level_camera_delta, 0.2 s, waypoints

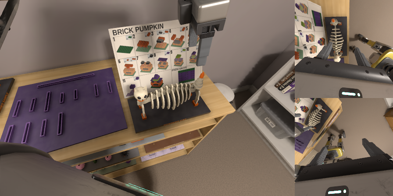R 319 -45 119, 0 100 0, 96 0 -29, 110. L 123 189 291, 18 98 1, 3 0 -100, 70. Base. Head 17 53. Camera 508, 0 80 60, 100 0 0

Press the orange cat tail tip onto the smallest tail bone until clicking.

done
